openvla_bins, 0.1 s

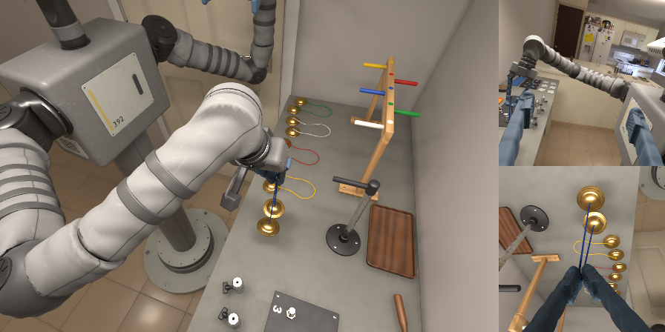R 58 22 553, 34 32 89, -91 -13 39, 2. L -50 -410 631, -40 76 -52, -91 -32 25, 124. Camera 1572, -4 -64 -77

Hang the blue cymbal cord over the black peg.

139 118 118 129 129 128 0 128 128 128 128 128 128 255
